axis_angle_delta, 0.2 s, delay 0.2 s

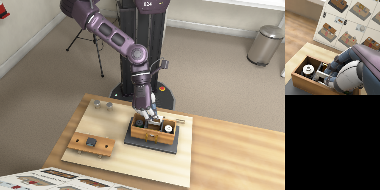R 639 -130 107, 21 38 -90, 89 -47 0, 0, tips 12 32 104, 20 45 105, 5 45 105, -8 35 50, -18 34 46. Camera 1034 -285 649, -66 18 -73, 23 97 4

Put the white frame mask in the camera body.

position: 0.1 0.0 -1.1; rotation: 0.37 -0.61 0.70 0.1; gripper: 0.5; thumb: 0.0 -0.3 0.0; index: 0.0 0.3 0.0; middle: 0.0 0.3 0.0; ring: 0.0 0.0 0.0; little: 0.0 0.0 0.0
